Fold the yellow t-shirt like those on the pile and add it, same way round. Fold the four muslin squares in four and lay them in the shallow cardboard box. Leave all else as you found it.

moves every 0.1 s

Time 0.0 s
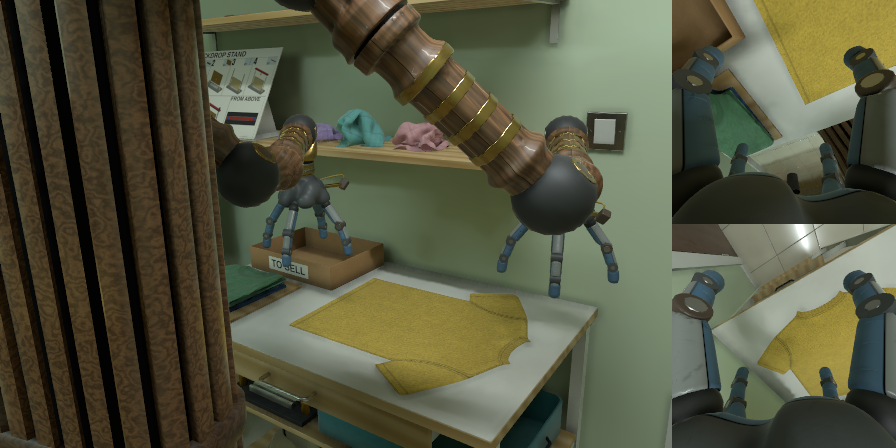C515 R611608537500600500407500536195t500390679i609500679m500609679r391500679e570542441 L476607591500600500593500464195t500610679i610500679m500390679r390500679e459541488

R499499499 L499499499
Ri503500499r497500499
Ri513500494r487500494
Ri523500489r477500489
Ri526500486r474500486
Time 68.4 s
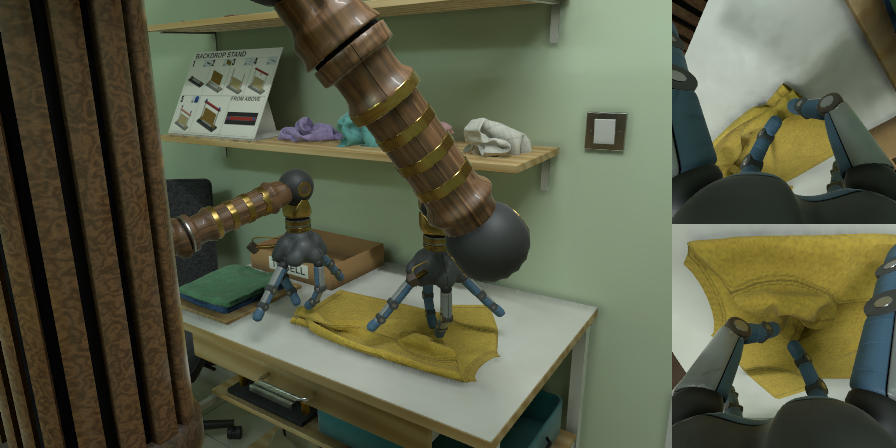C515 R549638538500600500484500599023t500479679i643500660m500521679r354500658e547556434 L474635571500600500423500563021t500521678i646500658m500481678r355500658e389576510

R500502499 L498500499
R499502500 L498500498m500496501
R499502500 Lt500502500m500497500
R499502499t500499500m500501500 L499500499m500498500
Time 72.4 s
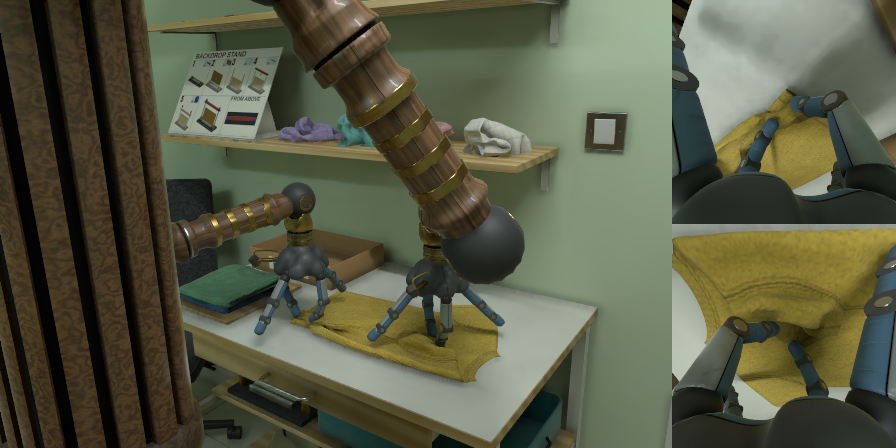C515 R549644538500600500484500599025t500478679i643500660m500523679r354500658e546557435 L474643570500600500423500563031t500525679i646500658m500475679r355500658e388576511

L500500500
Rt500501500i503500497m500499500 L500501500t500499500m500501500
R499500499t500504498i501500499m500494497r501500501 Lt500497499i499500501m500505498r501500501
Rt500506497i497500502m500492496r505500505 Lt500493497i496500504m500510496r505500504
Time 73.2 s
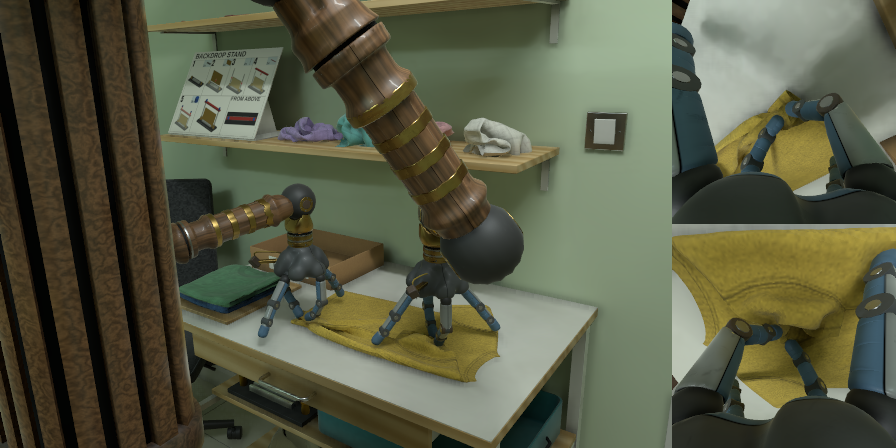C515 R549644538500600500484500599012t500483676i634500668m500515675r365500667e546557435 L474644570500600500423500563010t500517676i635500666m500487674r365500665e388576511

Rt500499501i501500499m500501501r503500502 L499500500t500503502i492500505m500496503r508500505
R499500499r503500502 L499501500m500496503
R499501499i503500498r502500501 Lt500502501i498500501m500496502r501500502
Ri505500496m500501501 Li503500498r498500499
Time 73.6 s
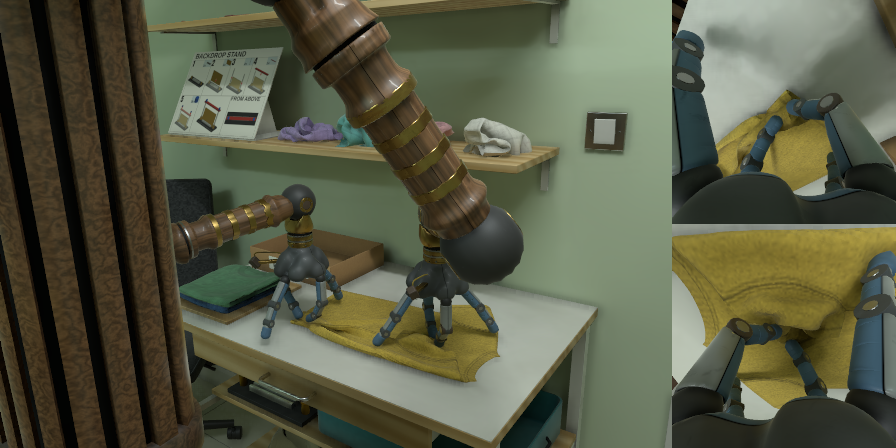C515 R549645538500600500484500599014t500483677i633500669m500516676r368500668e545557435 L474644570500600500423500563016t500519677i629500670m500483676r370500669e388576511

R499500500t500499501i506500495m500502501 L499500499t500502501i506500496m500496502r495500497
Rt500498501i506500495r498500498 L499501499i508500495r494500496
Ri508500494m500502501r496500497 Lt500502501i508500495r493500495
R499501499i509500493m500502501r494500496 Li506500496r494500496
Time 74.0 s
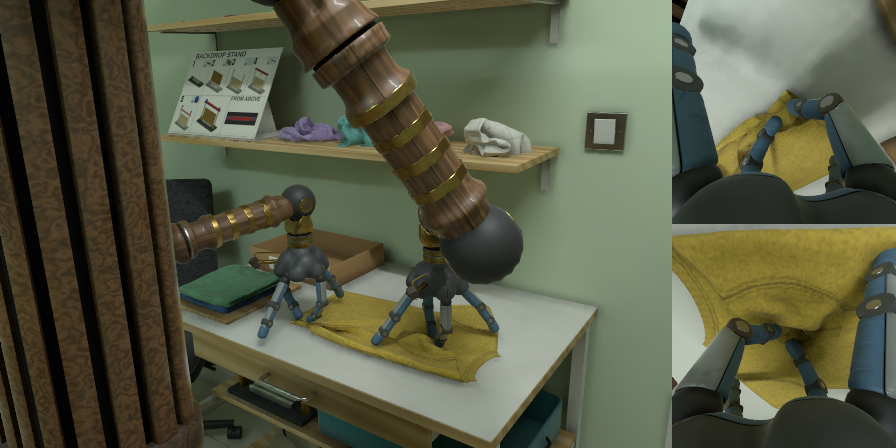C515 R549645538500600500484500599015t500482677i636500666m500517677r365500666e545557435 L474644570500600500423500563017t500519677i639500664m500483676r363500665e388576511

Rt500498501i508500494r494500496 Li504500497m500496502r495500496
Ri505500496m500502501r495500497 L500501500i504500496r496500497
Ri503500497r497500497
Rt500499501m500501501r498500498 Lt500501501i503500497m500498501
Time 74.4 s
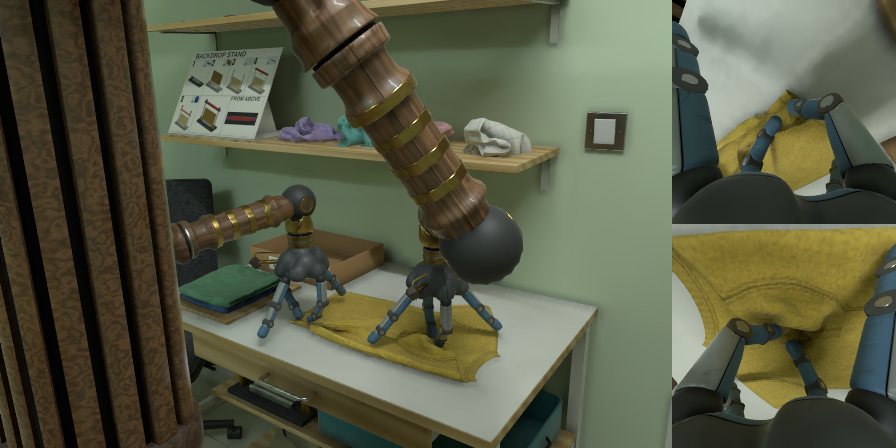C515 R549645538500600500484500599015t500483677i642500662m500517677r361500663e545557435 L475644570500600500423500563017t500519677i639500664m500482677r358500661e389576511

Rt500502499i499500500m500496498 Lt500500501i503500498m500499500r502500502
Rt500505498i497500502m500492496r501500500 L499501499t500499500i502500498m500501500r505500504
Rt500508496i496500503m500487493r503500502 Lt500495497i499500500m500506497r507500505
R499500500i496500503r504500503 Lt500492495i495500504m500511494r508500506
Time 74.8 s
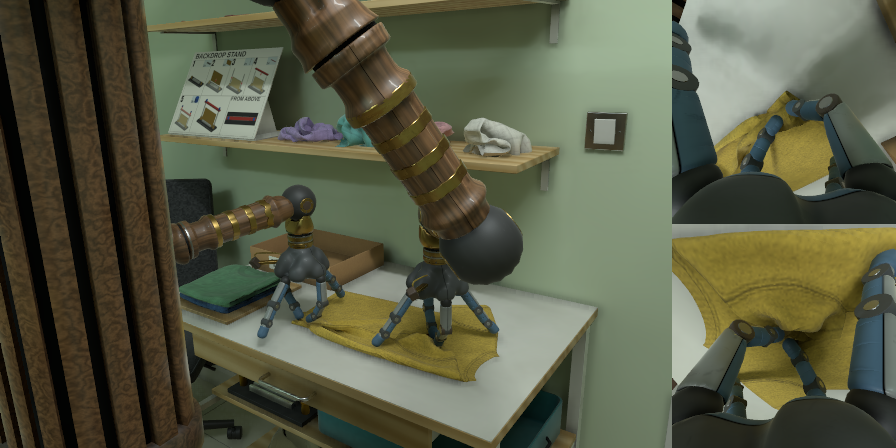C515 R549645538500600500484500599001t500488675i632500669m500509673r368500669e545557435 L475644570500600500423500563010t500516676i639500663m500486675r364500665e389576511

Rt500505497i498500502m500493496r502500501 Lt500493497i492500506r508500506
Rt500503499i499500501m500495498r501500500 Li492500506m500506497r508500505
R499500500i499500500m500496498 L498500500i492500505r508500505
Rr497500498 Lt500499500i492500505m500502500r507500504
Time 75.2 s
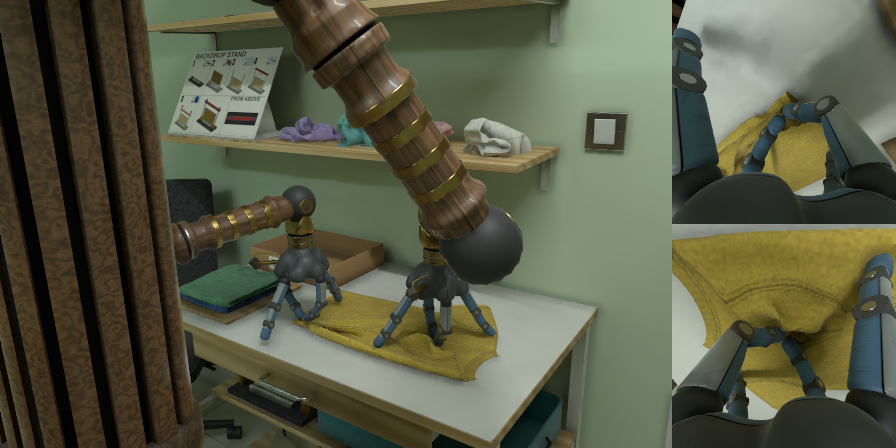C515 R549645538500600500484500599001t500489675i628500672m500509673r375500674e545557435 L474645570500600500423500563002t500512674i629500670m500491672r373500672e388576511

Rt500502499i499500500m500497499r496500497 L499501500i492500505m500501500r508500504
Rt500501500m500499500 Lt500501501i493500504m500499501
Rt500500501m500500501 Lt500502501m500497502r505500503
Rt500499501i506500496m500501501 Lt500503502i499500500m500496503r502500501
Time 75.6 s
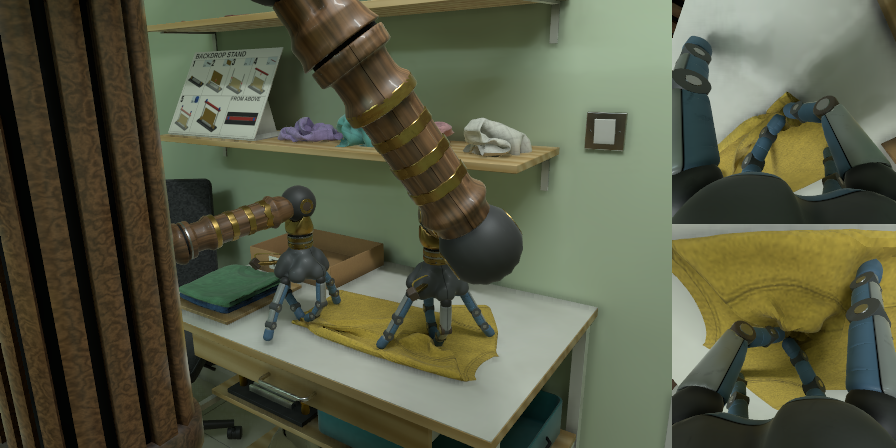C515 R549645538500600500484500599001t500488676i623500675m500509674r377500675e545557435 L475645570500600500423500563003t500513675i622500675m500490673r380500676e388576511

Rt500498501i508500495m500502501r492500495 Lt500504502i501500499m500495503r497500498
Rt500499501i510500494m500501501r490500494 L499501499t500503502i506500496m500497503r492500495
Rt500501500i507500495m500499500r492500495 Lt500499500i505500497m500502500r493500496
Rt500502499i503500498m500496498 Lt500495498i499500500m500507497r499500500
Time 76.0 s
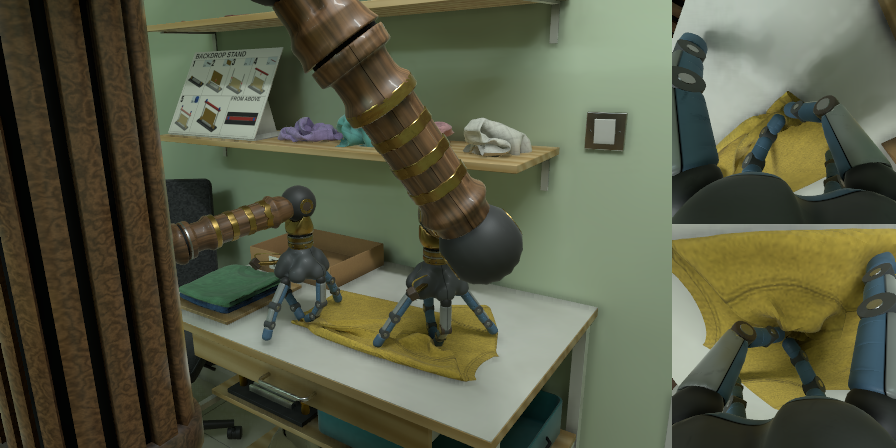C515 R549645538500600500484500599001t500489676i631500670m500510675r369500669e545557436 L475645570500600500423500563003t500513676i626500672m500490674r374500672e388576511

Rt500506497i499500500m500491495 Lt500493497i494500503m500508495r505500503
Ri496500502m500490494r502500501 Li493500504m500508495r508500504
Rt500506497 Lt500494497i494500503
Ri494500504r502500501 Li495500502r505500502
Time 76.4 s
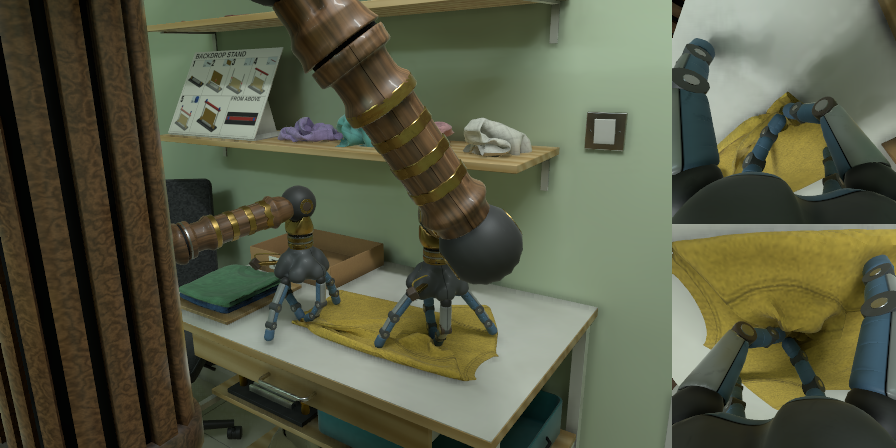C515 R549645538500600500484500599000t500489676i627500671m500509675r371500670e545557435 L475645570500600500423500563001t500512675i618500676m500491674r382500676e388576511

Ri493500504r504500502
Rr505500503 Li498500501
Ri498500501r505500503
Ri498500501r505500503 Lr501500501
